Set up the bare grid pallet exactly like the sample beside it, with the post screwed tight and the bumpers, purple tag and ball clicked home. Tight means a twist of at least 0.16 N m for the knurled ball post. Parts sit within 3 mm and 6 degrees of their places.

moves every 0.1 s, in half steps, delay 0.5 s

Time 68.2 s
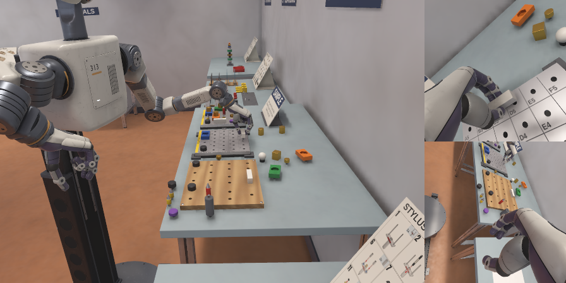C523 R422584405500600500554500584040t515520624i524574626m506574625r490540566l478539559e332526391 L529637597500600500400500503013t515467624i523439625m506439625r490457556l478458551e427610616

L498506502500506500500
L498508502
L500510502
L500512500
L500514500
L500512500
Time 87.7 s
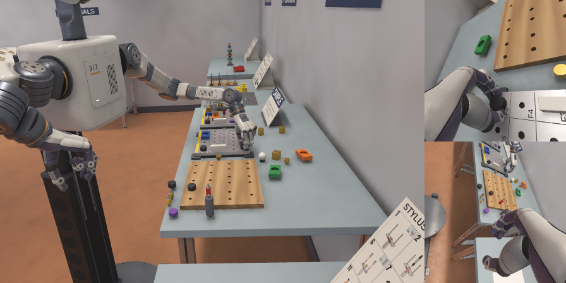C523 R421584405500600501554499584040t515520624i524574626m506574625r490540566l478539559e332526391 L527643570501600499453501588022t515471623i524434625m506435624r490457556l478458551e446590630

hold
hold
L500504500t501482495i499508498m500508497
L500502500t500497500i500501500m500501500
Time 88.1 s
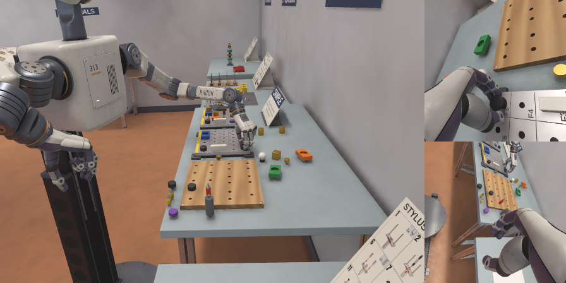C523 R422585405500600501554500584040t515520624i524574626m506574625r490540566l478539559e332527391 L528642570500600499453501588022t516471623i523434625m506435624r490457556l478458551e446590630

Lt500502500i500498500m500498500
Lt500503500i500496500m500496500
Lt500506500i500494500m500494500r500501501l500501501
Lt500507500i500494500m500494500r500501502l500500503
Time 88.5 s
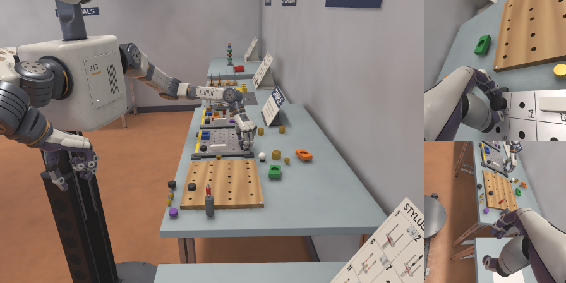C523 R422584405500600501554499584040t515520624i524574626m506574625r490540566l478539559e332527391 L527642570500600499453501588022t515471623i523434625m506435624r490457556l478458551e446590630

L500500500t500507500i500498500m500497500r500502506l500501503
L500490500t500506500r500501504l501502506
L500472500t500504501r500501507l501501503
L492456489t500500501l500500503
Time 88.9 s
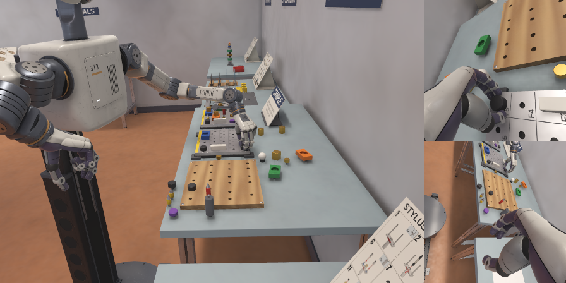C523 R422584405500600500554500584040t515520624i524574626m506574625r490540566l478539559e332527391 L527643570500600499453501588028t515474624i524431625m506431625r490457556l478458551e446590630

L475448466t500498500r500501503l500500502
L459456442t500501500i500496500m500497500r500500501
L448468426t500501500
L440478417
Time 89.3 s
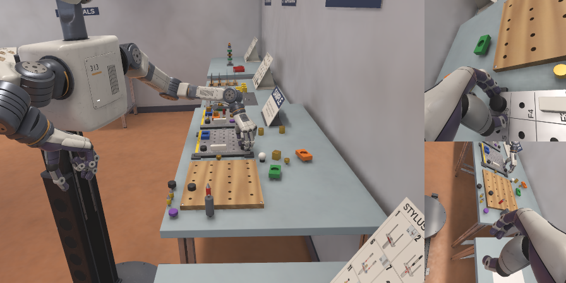C523 R422584405500600500554500584040t515520624i524574626m506574625r490540566l478539559e332527391 L527641570500600499453501588040t515482624i524427625m506427625r490459561l478460556e446589630

L439484414l501501501
L439488412
L437490410
L437492410
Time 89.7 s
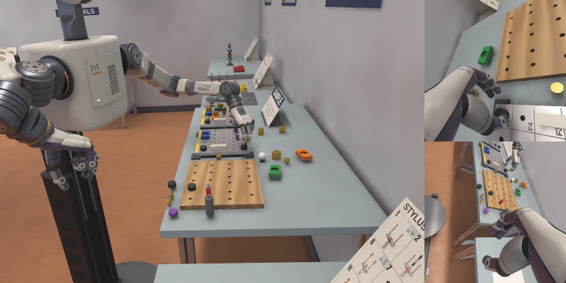C523 R422584405500600500554500584040t515520624i524574626m506574625r490540566l478539559e332527391 L522632562500600499453501588042t515482624i524425625m506425625r490460566l478460558e446587632

L437494410500500502500
L439496412
L439496412e506554434
L437498412
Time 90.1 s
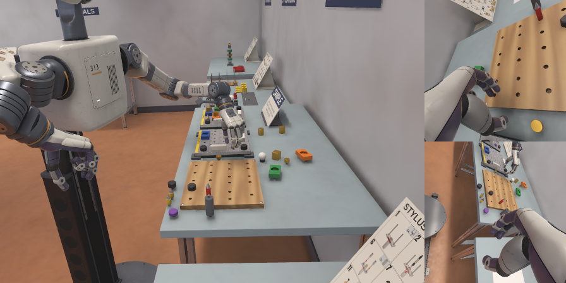C523 R422584405500600500554500584040t515520624i524574626m506574625r490540566l478539559e332527391 L510629544500600499453501588044t515483624i524423625m506424625r490460566l479461559e447593627

L437500412
L437504412
L439506414
L442510419
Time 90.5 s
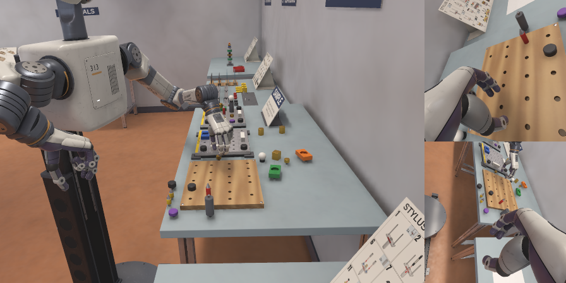C523 R422584405500600500554500584040t515520624i524574626m506574625r490540566l478539559e332526391 L497628526500600500453500588044t515483624i524423625m506424625r490460566l479461559e450603616

L450514430
L462520448
L478526471
L492524489
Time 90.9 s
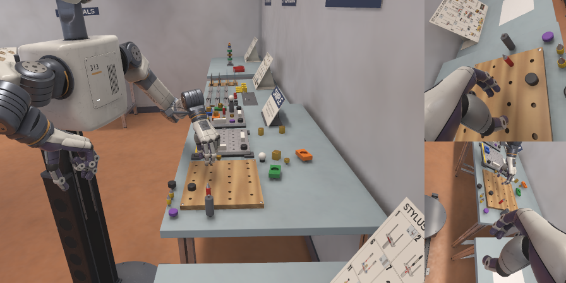C523 R422584405500600500554500584040t515520624i524574626m506574625r490540566l478539559e332526391 L485628508500600500453500588044t515483624i524423625m506424625r490460566l479461559e451612599

hold
L500504502
hold
hold
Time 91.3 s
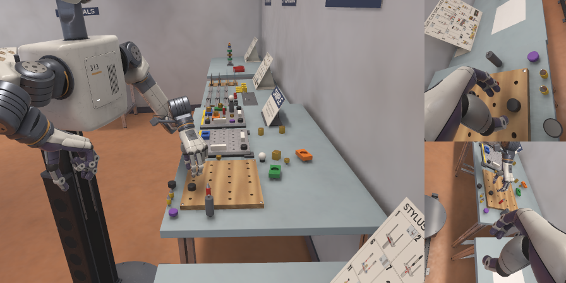C523 R422584405500600500554500584040t515520624i524574626m506574625r490540566l478539559e332526391 L476631494500600500453500588044t515483624i524423625m506424625r490460566l479461559e448617589

L500524500500498500500
L502548502t500496500i500504500m500504500
L500556502502498500500t500492499i500503500m500502500
L500542502t500497500i500503500m500503500
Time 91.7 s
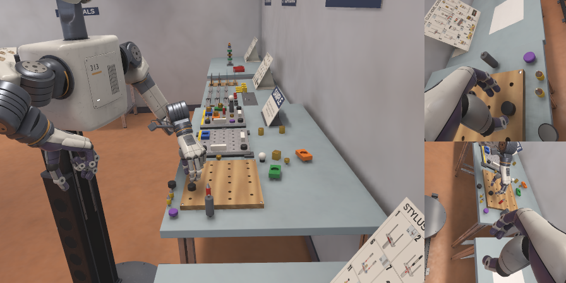C523 R422584405500600500554500584040t515520624i524574626m506574625r490540566l478539559e332526391 L475634494500600500453500588044t515483624i524423625m506424625r490460566l479461559e447618590

L500522500t501491498i500504499m500504499r500500499l500500499
Lt500501500i500499500m500499500r500500501l500500501
L500500500t500492499i500504500m500503500r500500499l500500499
Lt499499501m500504501r500500501l500500501
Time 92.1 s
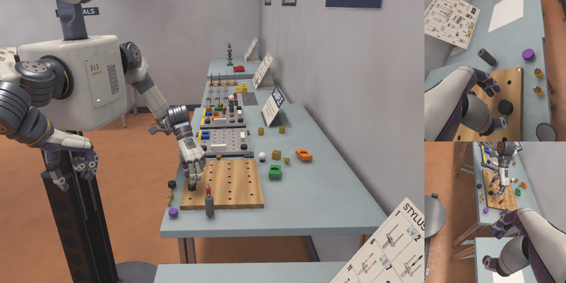C523 R422584405500600501554500584040t515520624i524574626m506574625r490540566l478539559e332526391 L475640494499600500452500588040t515481624i524426625m506426625r490460566l479461559e445618591

L500500500t500493501i500510501m500510501
Lt500501500i500499500m500499500
Lt501489497i499503499m500502498r500500498l500500498
Lt502477492i498508497m500507496r500500497l501500497
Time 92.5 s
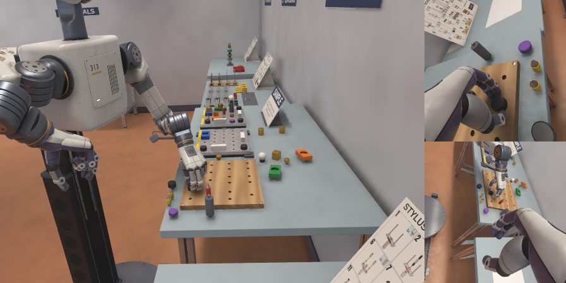C523 R422584405500600500554500584040t515520624i524574626m506574625r490540566l478539559e332526391 L476644494500600500452500588032t516475623i524428625m506428624r490460566l479461560e443618592

Lt503474490i498512496m500511495r500500497
Lr500500497l501499497
Lt503474490i499515496m500514495r500500497
Lr500500497l500500498
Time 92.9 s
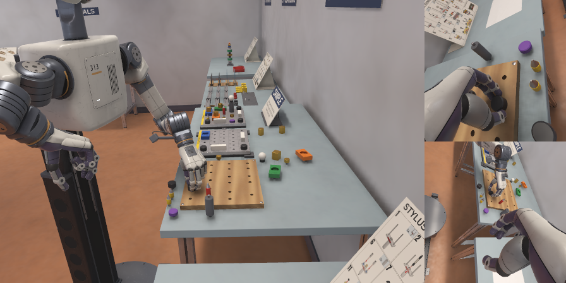C523 R422584405500600500554500584040t515520624i524574626m506574625r490540566l478539559e332526391 L475644494500600500452500588026t515473624i524432625m506432625r490460566l479461560e443618592

Lr500500497l500500498
hold
Lt503473489r500499497l500499498
L500490500
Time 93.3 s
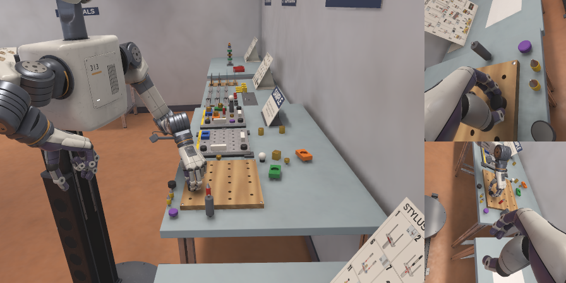C523 R422584405500600500554500584040t515520624i524574626m506574625r490540566l478539559e332526391 L475644494500600500452500588022t515469623i523432625m506432624r490460562l479460556e443618592

L500470500
L507456515500498500500r499499499l500499499
L520456543500492500500
L532464573500488500500
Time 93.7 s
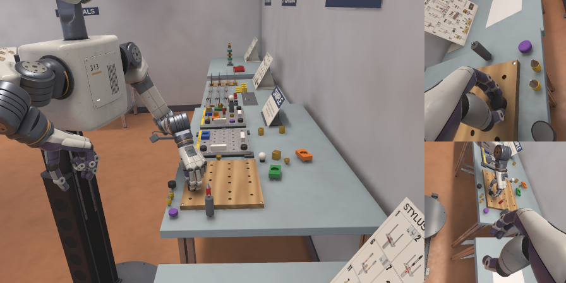C523 R422584405500600500554500584040t515520624i524574626m506574625r490540566l478539559e332526391 L475644494500600500452500588022t515470624i524433625m506433624r491460559l479460554e443618592

L539476592500484500500r500499499l500499499
L543484600500482500500
L543488602500482500500
L543490600500484500500
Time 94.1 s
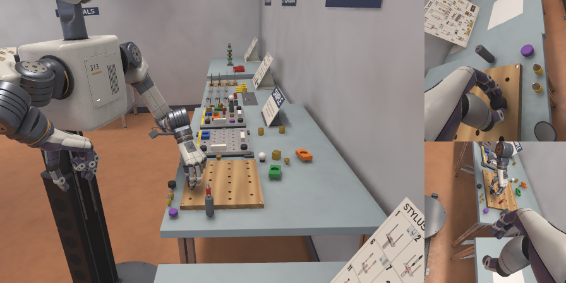C523 R422584405500600501554500584040t515520624i524574626m506574625r490540566l478539559e332526391 L476638496500600500451500587022t515469623i524433625m506433624r490459557l478459552e446617594

L545490602500484500500
L545492602500482500500
L545494603502482498500e471436574
L544496604502482500500
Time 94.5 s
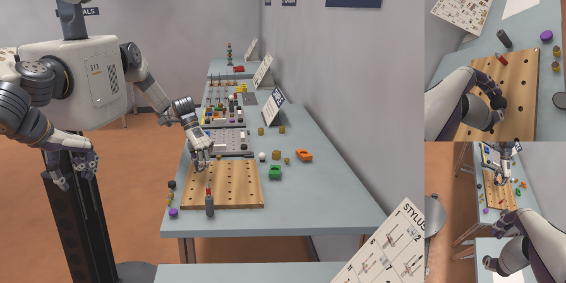C523 R422584405500600501554500584040t515520624i524574626m506574625r490540566l478539559e332526391 L484633515500600500441500581022t515469623i524433625m506433624r490458556l478458551e443609611

L544496604500482500500
L545496602500482500500
L545498602500482498500
L545498603502482498500e471440540
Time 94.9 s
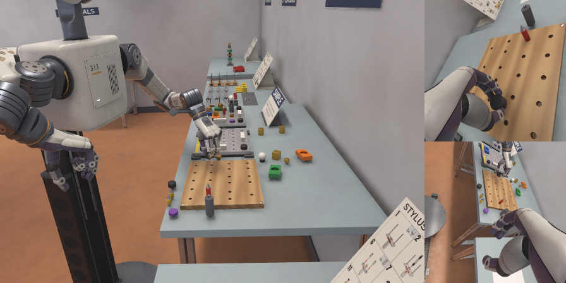C523 R422584405500600501554499584040t515520624i524574626m506574625r490540566l478539559e332526391 L493631536500600500432501573022t515469623i524433625m506433624r490458556l478458551e438596628

L543500602500482500500e469456528
L545500602500482500500
L545500603500482500500
L544500604502482500500
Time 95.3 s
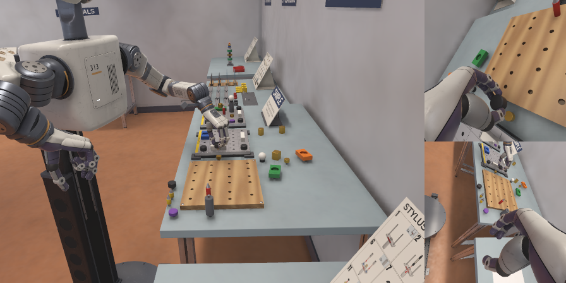C523 R422584405500600501554499584040t515520624i524574626m506574625r490540566l478539559e332526391 L502630557501600500423501564022t515469623i524433625m506433624r490458556l478458551e432581640

L543502602502482500500
L545504602500482500500
L545504602500482500500
L545506602500482500500
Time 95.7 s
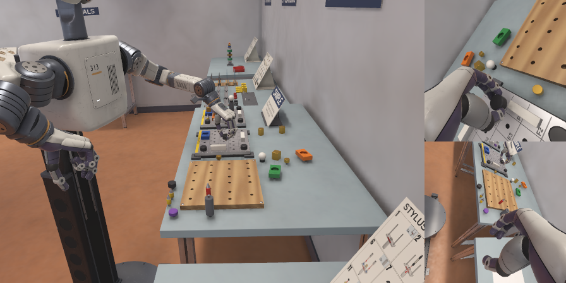C523 R422584405500600501554499584040t515520624i524574626m506574625r490540566l478539559e332526391 L510630578501600499416501554022t515469623i524433625m506433624r490458556l478458551e426573645

L543508602502482498500
L540512594502484498500
L533520581500486500500
L524524555500490500500
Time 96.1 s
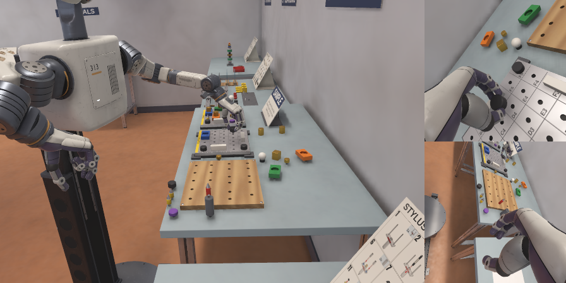C523 R422584405500600501554499584040t515520624i524574626m506574625r490540566l478539559e332526391 L519630599501600499410501543022t515469623i524433625m506433624r490458556l478458551e424572646

L513530526e512496500
L503524506e504500499
L500512500e502502500
hold
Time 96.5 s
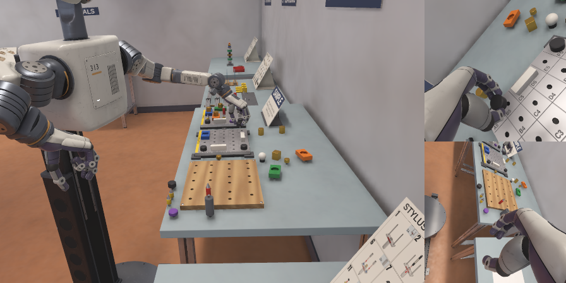C523 R422584405500600501554500584040t515520624i524574626m506574625r490540566l478539559e332526391 L527632619502600499405502532022t515469623i524433625m506433624r490458556l478458551e425573645

L500500500
hold
hold
L496502503
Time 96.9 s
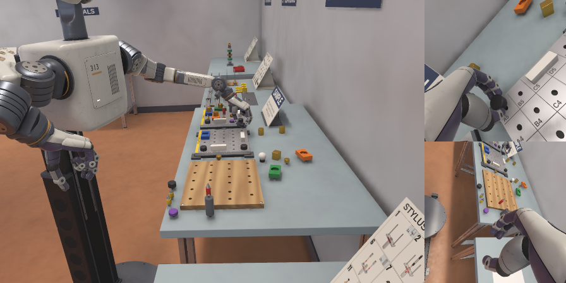C523 R422584405500600500554500584040t515520624i524574626m506574625r490540566l478539559e332526391 L530637624502600499404502529022t515469623i524433625m506433624r490458556l478458551e427573645

L495506505500500502500
L497510505
L498510502
L500512500
L500512500t504474490i497515495m499513496r500499500
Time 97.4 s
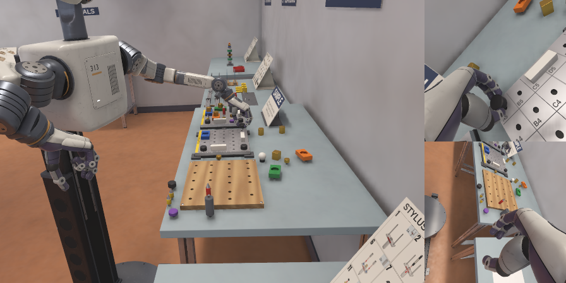C523 R422584405500600500554500584040t515520624i524574626m506574625r490540566l478539559e332527391 L529638625502600499404502529022t515469623i524433625m506433624r490458556l478458551e427573645

L500512500
L500512500
L500512500
L500512500
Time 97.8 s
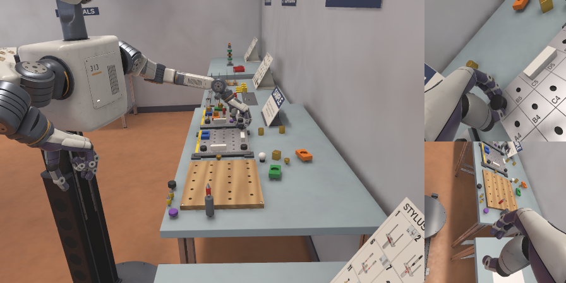C523 R422584405500600500554500584040t515520624i524574626m506574625r490540566l478539559e332527391 L529640625501600500404501529022t515469623i524433625m506433624r490458556l478458551e427574645

L498516500
L498522500
L498526500498500502500
L498530500
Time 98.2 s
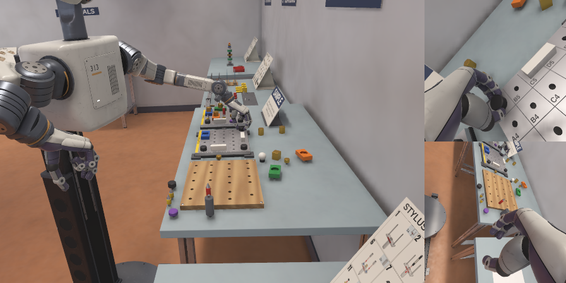C523 R422584405500600500554500584040t515520624i524574626m506574625r490540566l478539559e332527391 L529642625501600500404501529022t516470624i523433625m506434625r490457556l478458551e427574644

L498530500t502472489i499513496m500512495
L504504501500500500500
hold
hold
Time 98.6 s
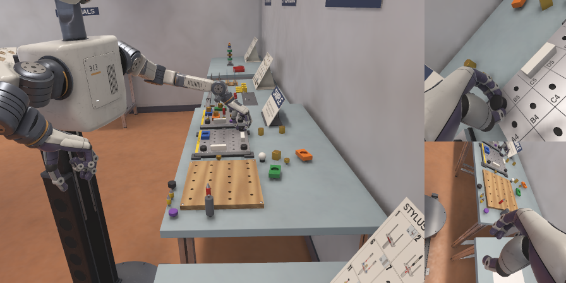C523 R421584404500600501554499584040t515520624i524574626m506574625r490540566l478539559e332527391 L529642625502600499404502529022t516470624i523434625m506434624r490457556l478458551e427575644

L504506501
hold
hold
Lt501473490i498512497m500510496
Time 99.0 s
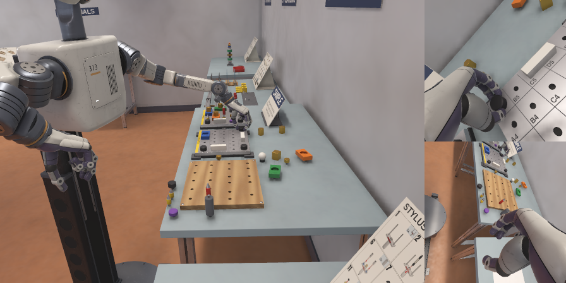C523 R422585405500600501554499584040t515520624i524574626m506574625r490540566l478539559e332527391 L529642625502600499404502529022t517471624i524434625m506435624r490457556l478458551e427575644

L504504501t500486496i499506498m500505498
L504502501t500501500i500499500m500499500
Lt500502500i500498500m500498500
Lt500503500i500496500m500496500
Lt499506500i500493500m500494500r500501502l500501502
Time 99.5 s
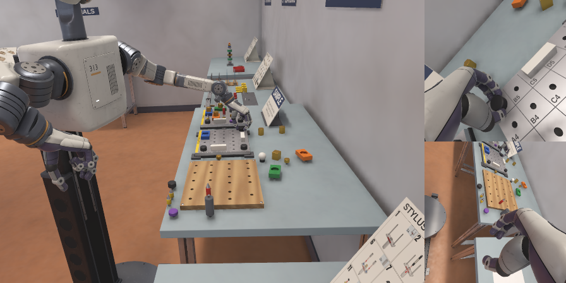C523 R422584405500600501554499584040t515520624i524574626m506574625r490540566l478539559e332527391 L529642625502600499404502529022t517471624i524434625m506435624r490457556l478458551e427575644

Lt498506500i500496501m500495501r500503504
Lt498506500r500503504l501502505
L500488498t498503500r500501505l500501503
L500470498i499500500m500499500r500500504l501502505
L493454485500496500500t500499500r500499503
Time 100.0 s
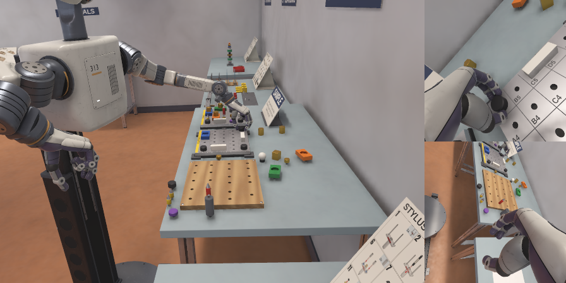C523 R422584405500600500554500584040t515520624i524574626m506574625r490540566l478539559e332527391 L530642625502600499404502529030t517475624i524431625m506431624r490457556l478458551e427575644

L480452457500490502500r500500502
L469458429500484502500i500499500r500500502l500500502
L461470410500480502500l500500501
L455482398500478500500r500500501
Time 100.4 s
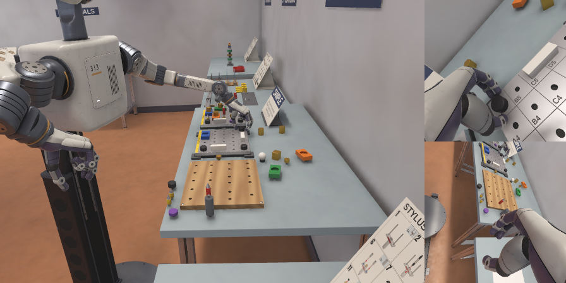C523 R422584405500600500554500584040t515520624i524574626m506574625r490540566l478539559e332527391 L530641625502600499404502529039t515481624i524428626m506427625r490460562l478460556e427574645

L454488395498478500500
L454492397498478502500
L454496395498478502500
L454498395500476502500
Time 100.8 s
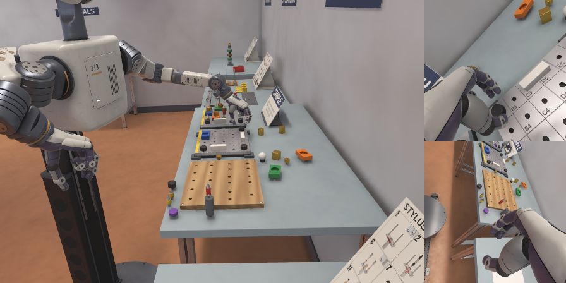C523 R422584405500600500554500584040t515520624i524574626m506574625r490540566l478539559e332527391 L525632615501600499402502521039t515480624i523427626m506427625r490460565l479461559e423574645

L454500395500476502500
L456502396500478502500
L455508397500478502500
L458512402500480502500
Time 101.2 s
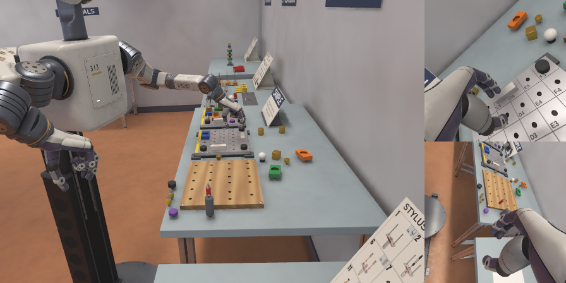C523 R422584405500600500554500584040t515520624i524574626m506574625r490540566l478539559e332527391 L516629594501600499400501505039t515480624i523427626m506427625r490460566l479461560e423582641

L464516413500482502500
L475522440500486500500
L486528466
L494526489
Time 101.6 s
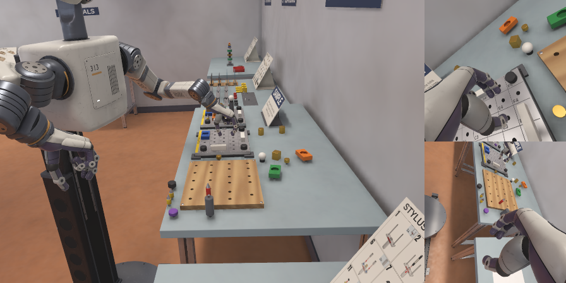C523 R422584405500600500554500584040t515520624i524574626m506574625r490540566l478539559e332527391 L507630572501600500401500489039t515480624i523427626m506427625r490460566l479461560e430596631

hold
hold
L500500500
hold
